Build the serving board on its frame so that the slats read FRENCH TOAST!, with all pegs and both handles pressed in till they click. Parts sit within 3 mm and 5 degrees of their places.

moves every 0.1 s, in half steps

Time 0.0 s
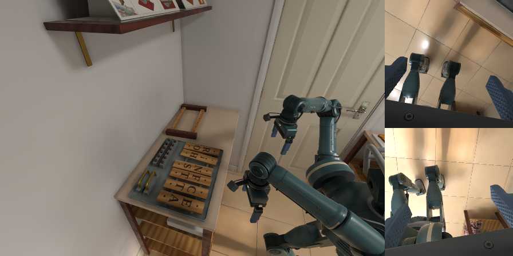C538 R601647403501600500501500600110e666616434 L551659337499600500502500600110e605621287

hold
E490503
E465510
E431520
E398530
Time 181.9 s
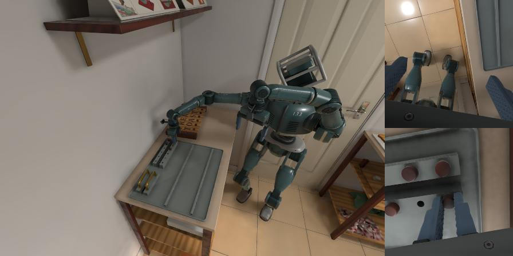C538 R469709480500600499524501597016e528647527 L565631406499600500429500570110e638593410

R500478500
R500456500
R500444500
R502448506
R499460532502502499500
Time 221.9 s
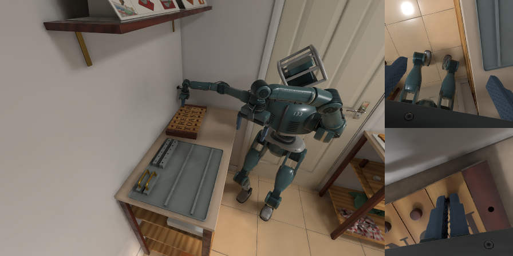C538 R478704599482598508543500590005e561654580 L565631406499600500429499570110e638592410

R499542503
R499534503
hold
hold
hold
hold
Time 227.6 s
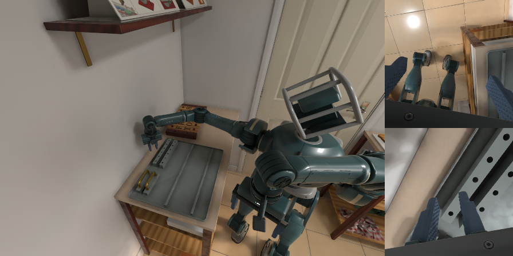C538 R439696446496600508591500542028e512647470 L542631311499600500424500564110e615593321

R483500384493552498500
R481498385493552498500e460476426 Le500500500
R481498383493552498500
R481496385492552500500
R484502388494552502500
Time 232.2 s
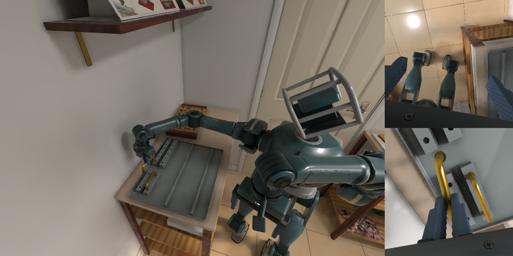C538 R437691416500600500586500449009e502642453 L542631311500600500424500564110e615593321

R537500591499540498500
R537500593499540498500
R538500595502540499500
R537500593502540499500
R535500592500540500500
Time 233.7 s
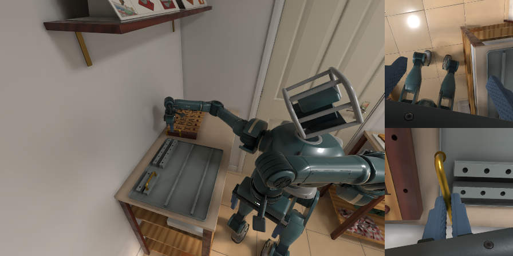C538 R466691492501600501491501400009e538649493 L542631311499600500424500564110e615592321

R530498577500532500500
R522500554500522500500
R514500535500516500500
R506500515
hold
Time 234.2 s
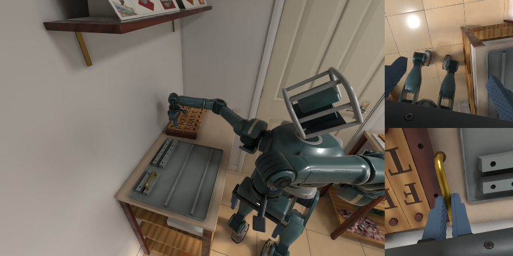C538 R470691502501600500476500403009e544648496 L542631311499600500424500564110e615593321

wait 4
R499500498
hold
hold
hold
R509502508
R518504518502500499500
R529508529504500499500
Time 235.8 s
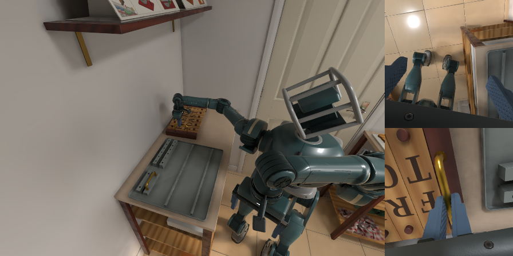C538 R477695509501600502476503403009e550649498 L542631311499600500424500564110e615593321

R499518498
R500518500
R500518500
R500520500
R500520500
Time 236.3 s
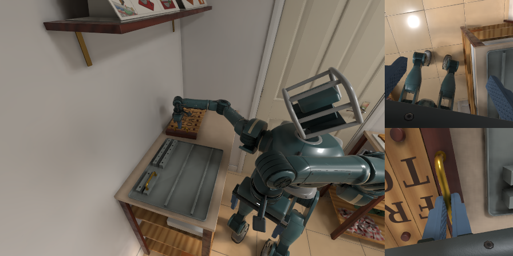C538 R477700509501600503476503403009e551650498 L542631311499600500424500564110e615593321

R500518500
R500510500
hold
hold
R500508500499500498511
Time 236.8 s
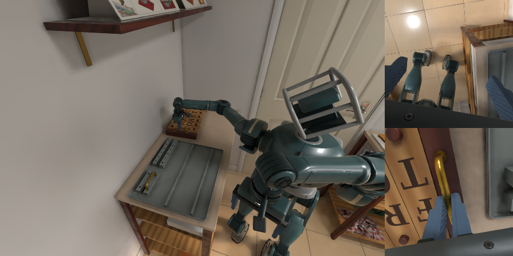C538 R477701509501600503476503403009e551651498 L542631311499600500424500564110e615593321

hold
hold
hold
R500494500
R500478500
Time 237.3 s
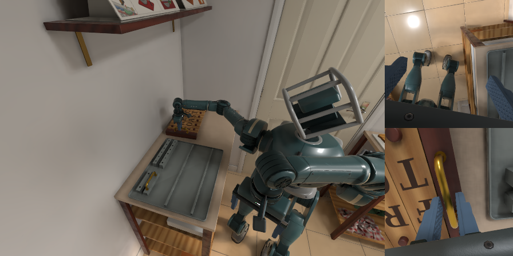C538 R477702509502600503476503403020e550651498 L542631311499600500424500564110e615593321

R502464499498500501493
R508470498497500503500
R512486497497500503500
R508498498496500501500
hold
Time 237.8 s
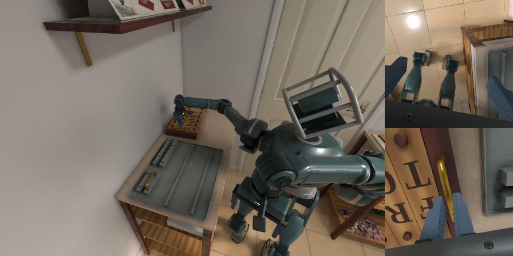C538 R479697508500600500476500403013e553650499 L542631311499600500424500564110e615593321

hold
R500500500500500500487
hold
hold
hold
R500502500
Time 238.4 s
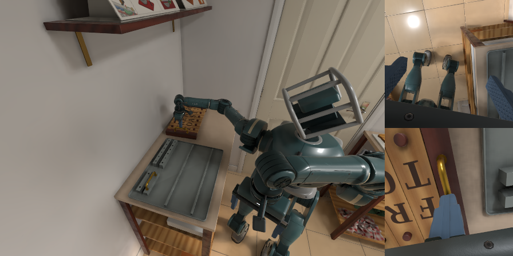C538 R479697508500600500476500403000e552650499 L542631311499600500424500564110e615593321

R500508500
R500516500
R500522500e502514499
R500522500
R501530502
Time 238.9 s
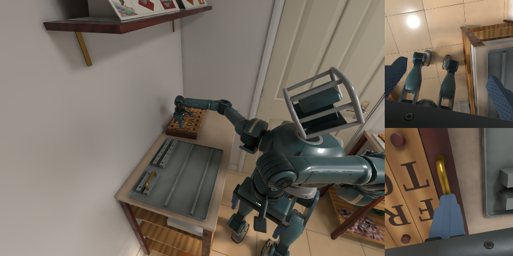C538 R479699508499600500476500403000e553651499 L542631310499600500424499564110e615592321

R501536502
R501536502
hold
hold
R502508499
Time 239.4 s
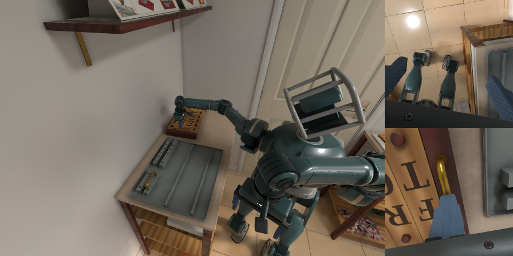C538 R479699508499600500476500403000e553651499 L543631310499600500424499564110e615592321

R499482496499498496528
R493472475499492498500
R485472446500482500500e486494496
R475486422500472500500e477502492
R466496410500464500500e468504489
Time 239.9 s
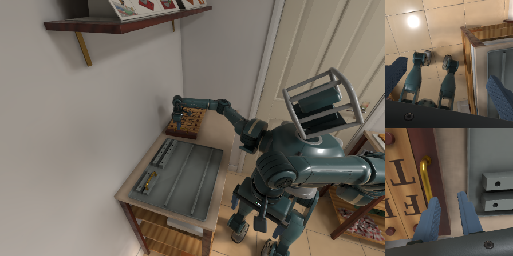C538 R476694499500600500488500401028e550650498 L542631311499600500424500564110e615593321

R463500400500460500500e463500486
R466500395500460500500e455500482
R465500393498462501500
R464500396498462501500
R464500396500460500500
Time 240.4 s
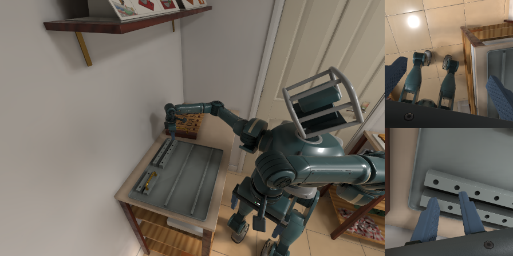C538 R466694472500600500523500403028e538649493 L542631311500600500424500564110e615592321

R464500396500460500500
R463500394500460500500e438500458
R466500397500462500500
R466498395498462501500
R463498394498460501500
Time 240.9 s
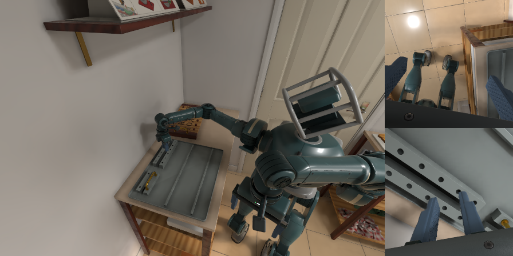C538 R457694445500600500555500417028e522648482 L542631311499600500424500564110e615593321

R463500394500460500500
R466502395500460500500
R466500395500460500500
R464500396498462501500
R464500396498462501500
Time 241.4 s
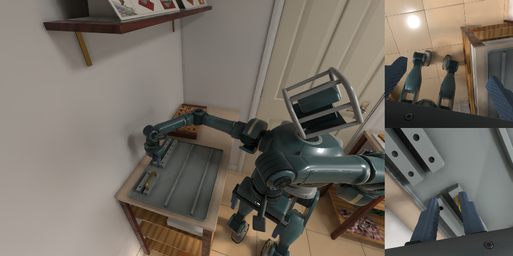C538 R448694417501600500581499442028e507646463 L542631311499600500424500564110e615592321

R466500397501460502500
R469500407501462502500e467492414
R473502420500466500500e476490424
R480504445498478501500
R491508467
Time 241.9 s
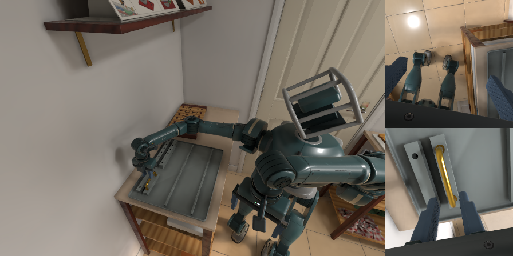C538 R441695395501600500595499469028e499645443 L542631311499600500424500564110e615592321

R497506488
R499502496
hold
hold
R503506510
R505514517500502500500
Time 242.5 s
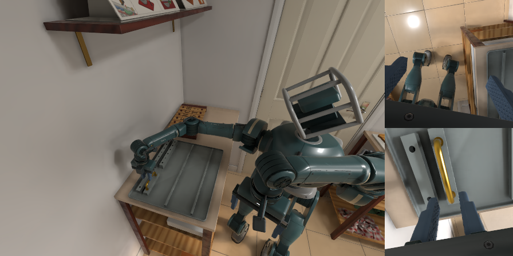C538 R441696394500600500595500469028e498645442 L542631311499600500424500564110e615593321

R506522519
R504526515502502499500
R503528510
R502528506
R501524502
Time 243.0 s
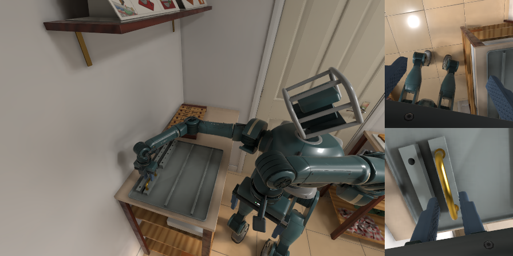C538 R442703398500600501595500468028e499647445 L542631311499600500424500564110e615593321

R500518500
hold
R500504500
hold
R500500500500500500472
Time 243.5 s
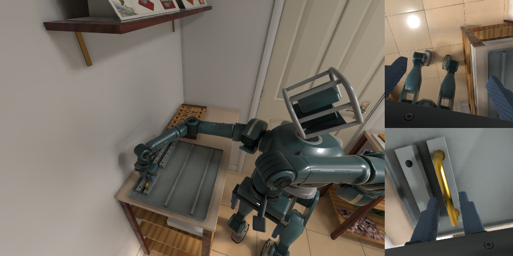C538 R442705398500600500595500468028e499648445 L542631311499600500424500564110e615593321

hold
hold
hold
hold
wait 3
R500484500
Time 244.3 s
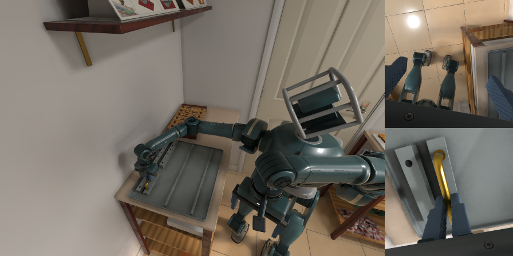C538 R442705398500600501595500468009e499648445 L542631311499600500424500564110e615593321

R500466500
R500438500
R500418500
R502414499
R502426499
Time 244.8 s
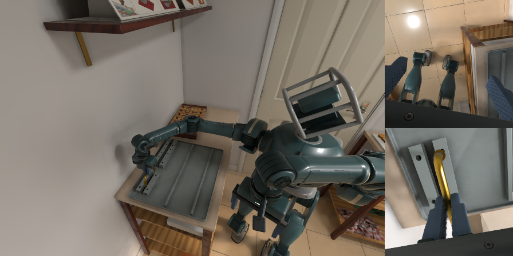C538 R442691398500600500595500468009e499644445 L542631311499600500424500564110e615593321

R500452500
R499470498
R500486500
hold
hold
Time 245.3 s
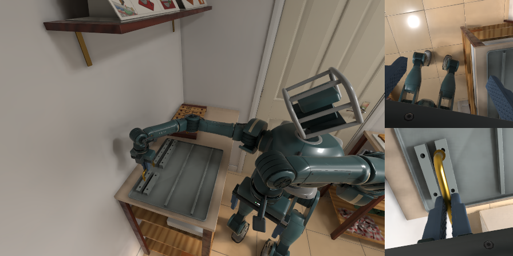C538 R442681398500600501595500468009e499642443 L542631311499600500424500564110e615593321

hold
B499499500
B494497499
R500500500 B484493498
B473488496
B462483494
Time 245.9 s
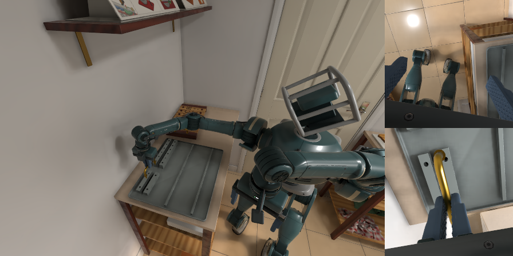C538 R443682404500600501595500468009e501642450 L543631317500600500424500565110e616593327

B453479493
B446476492
B442474491
B438473490
B438473491
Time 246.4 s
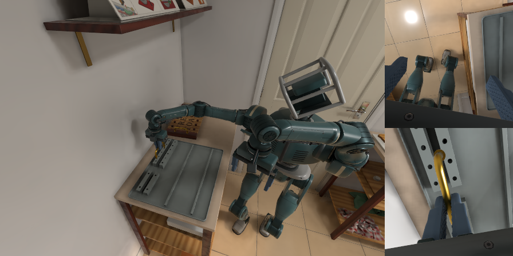C538 R452682439500600501594500465009e511642483 L549631349500600500426500567110e623593357

B440474491
B445475492
B451478492
B459482494
B470487495
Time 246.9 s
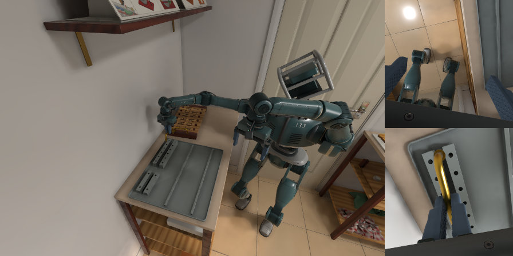C538 R462682474500600500592500462009e522642515 L557631381499600500428500569110e630592386

B481492497
hold
hold
hold
hold
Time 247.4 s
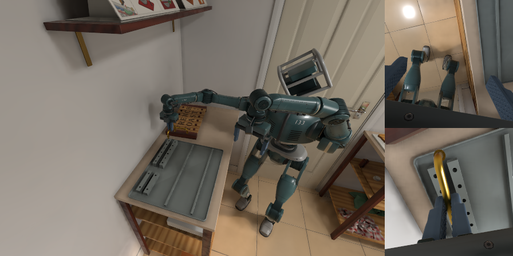C538 R464682479500600500592500462009e524642521 L558631385499600500428500570110e632592390

hold
hold
hold
hold
R504500518500506500500
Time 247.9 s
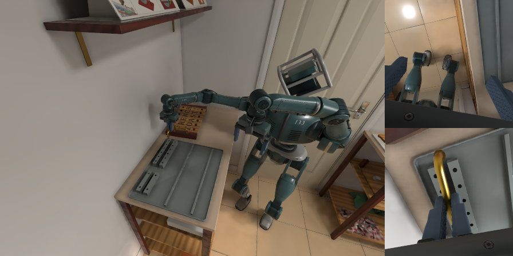C538 R464682479500600501592500461009e525642521 L558631385499600500428500570110e632593390

R509500537500512500500
R517500568500524500500
R523500592500532500500
R526500607500536500500
R528498607500536500500
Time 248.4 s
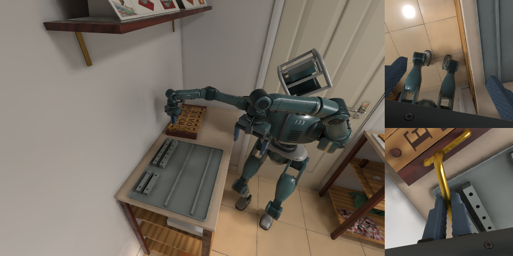C538 R469682500500600500580500440009e531644535 L558631386499600500428500570110e632593390

R529498609499538498500
R528500607499536498500
R527500609502538499500
R526500607502536499500
R527500609500536500500
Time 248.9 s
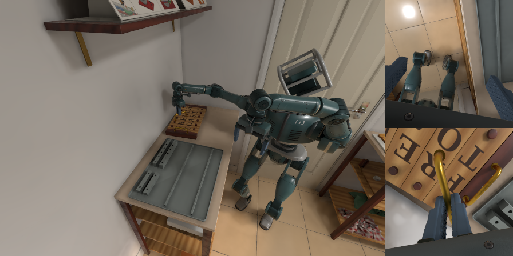C538 R477681528501600500555500417009e543646551 L558631385499600500428500570110e632593390

R528500607500536500500
R528500607500538500500e542512534
R527500609502538499500e537514527
R526502607500536500500e533506526
R528502607500536500500e536490527
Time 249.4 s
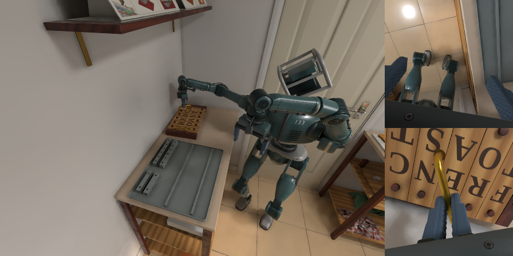C538 R484682557501600500525499403009e554649560 L558631386499600500428500570110e632592390

R528502607502536499500e536476523 Le500500500
R528498607502536499500e530472517
R526498607500538500500
R526500607500538500500
R524506602500536500500
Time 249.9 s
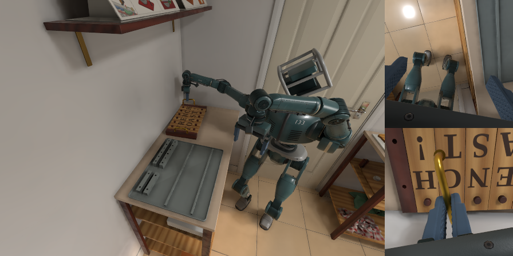C538 R491682585501600499491499400009e560644564 L558631386499600500428500570110e632592390

R523514592502534499500
R518530568502524499500
R512542545502514499500
R506540521
R500530506
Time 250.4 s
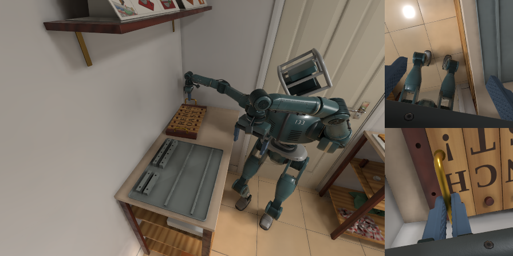C538 R494689598501600500476500403009e560644564 L558631386499600500428500570110e632592390

R500516500
hold
hold
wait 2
R508500510
R518502521503500501500e514508510
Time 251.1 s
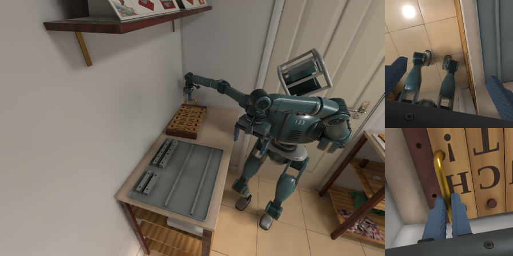C538 R495691599501600500476500403009e560645564 L558631385499600500428500570110e632592390

R529506532
R534508534503500501500
R527510528502500499500
R514512516
R505514507
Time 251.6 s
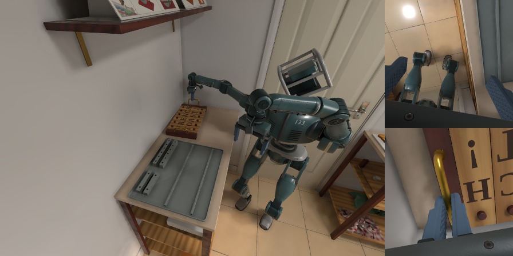C538 R501694606501600502476502403009e565646567 L558631386499600500428500570110e632592390

R501516502
R500518500
R500520500
R502520499
R500520500
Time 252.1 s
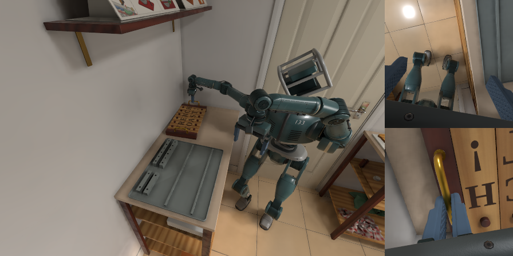C538 R501699606501600502476502403009e565648567 L558631386499600500428500570110e632592390

R500520500
R500516500
R500510500
hold
hold
hold
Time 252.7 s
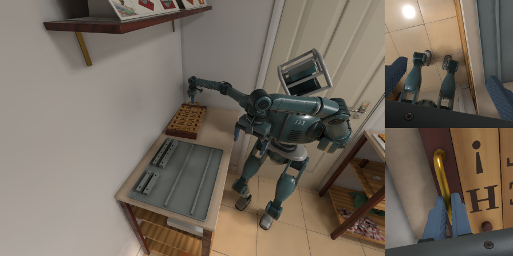C538 R501702606501600502476502403009e566649567 L558631385499600500428500570110e632592390

R498502501500500500511
hold
hold
hold
R502488499
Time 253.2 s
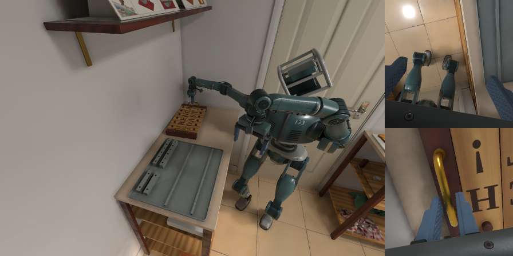C538 R501702606501600502476502403020e565649567 L558631385499600500428500570110e632592390

R502470499
R506466498500500500493
R511478496496500501500
R514492497
hold
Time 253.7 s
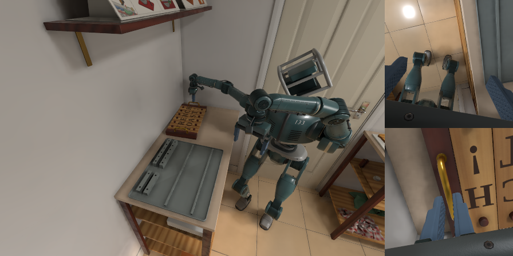C538 R503696605500600500476500403013e568647568 L558631386499600500428500570110e632592390

hold
hold
R500500500500500500487
hold
hold
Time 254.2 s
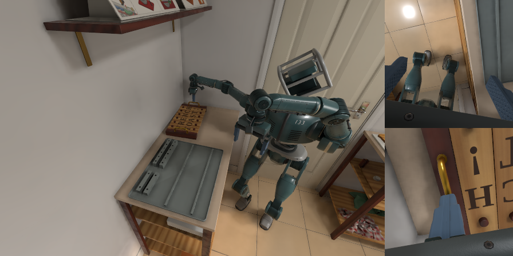C538 R503696605500600500476500403000e568647568 L558631386499600500428500570110e632592390

hold
R500506500
R500514500
R500520500
R500520500e500514500
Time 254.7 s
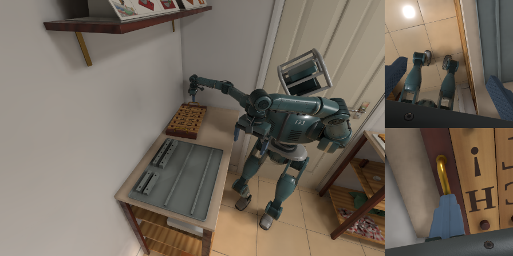C538 R503699605500600500476500403000e569648568 L558631385499600500428500570110e632592390

R500522500
R500530500
R500534500
hold
hold
hold
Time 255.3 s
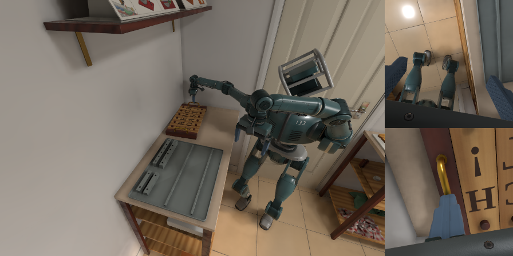C538 R503699605499600501476501403000e569649568 L559631385499600500428499570110e632592390

hold
R500518500497500497520
R500498500
R501464496497500499500
R500428489498496501540
R503424478500478500540
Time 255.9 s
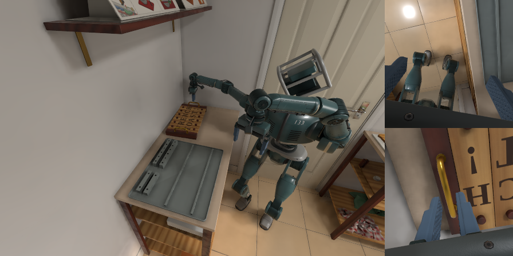C538 R503692604500600500477500403025e569646568 L558631386500600500428500570110e632593391

R502446470500458500540e512488504
R501462463500442500540
R501462457500436500540e517480506
R501460451500432500540e521462505
R503462450500432500540e518456504
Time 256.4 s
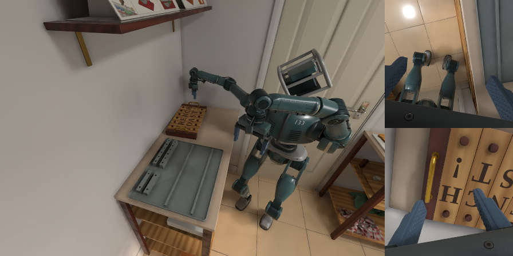C538 R504680594500600501526501403070e573640570 L558631386499600500428500570110e632593391

R501464451498434501540e522460501
R501464451500434500500e516458498
R500462449500432500500e516462496
R502462448500432500500e509460495
R503462450497434499500e506466493
